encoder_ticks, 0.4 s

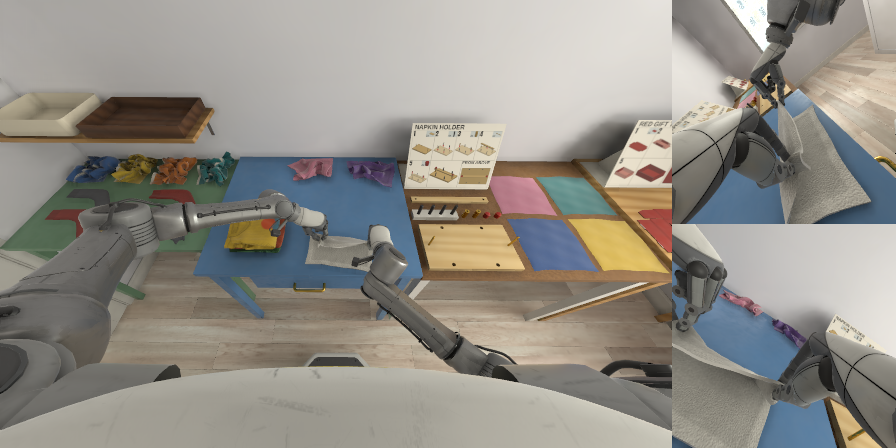R joints 4 19 -44 104 -29 -59 65, 551 -124 874, 29 4 -96, 95 -8 29, 0, tips 17 41 136, 18 57 136, 7 48 68, -11 47 60. L joints 51 41 -77 92 95 -33 -49, 577 60 868, 3 -14 -99, 0 99 -14, 0, tips 17 -42 134, 18 -59 135, 7 -48 68, -11 -47 60. Torso joints 888. Base. Head 0 54. Camera 129 0 1577, 58 0 -81, 0 -100 0
2089,2264,1546,3226,1722,1377,2783,0,17,41,136,18,57,136,7,48,68,-11,47,60,2627,2515,1177,3092,3125,1669,1494,0,17,-42,134,18,-59,135,7,-48,68,-11,-47,60,888,0,0,2048,2049,2663

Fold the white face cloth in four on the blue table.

2007,2242,1548,3157,1479,1498,2939,0,20,65,127,21,36,128,7,48,68,-11,47,60,2599,2521,1161,3116,3084,1696,1484,0,18,-58,128,20,-45,129,7,-48,68,-11,-46,61,888,0,0,2048,2048,2663
